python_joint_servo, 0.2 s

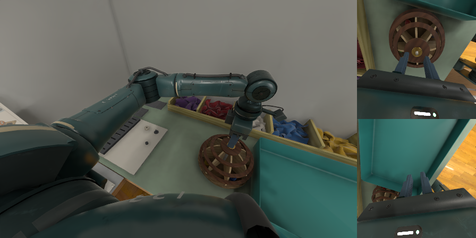R joints 132 79 -121 123 -78 94 -84, 349 -344 1031, 0 0 -100, -81 -59 -1, 21. L joints 86 11 -82 92 87 -97 -10, 426 -24 980, 0 -1 -100, -100 2 0, 39. Torso joints 393. Base. Head 26 43. Camera 104 36 1326, 66 32 -68, 44 -90 0
right.servo_j([2.300, 1.379, -2.110, 2.143, -1.366, 1.646, -1.468])
right.gripper.move(0.021)
left.servo_j([1.508, 0.191, -1.434, 1.609, 1.511, -1.691, -0.182])
left.gripper.move(0.039)
torso.move(0.393)
base.move(0.000, 0.000, 0.000)
head.move(0.452, 0.750)

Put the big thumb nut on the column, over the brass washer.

right.servo_j([2.304, 1.377, -2.108, 2.141, -1.361, 1.650, -1.468])
left.servo_j([1.539, 0.267, -1.409, 1.665, 1.552, -1.720, -0.174])
torso.move(0.391)
head.move(0.450, 0.747)
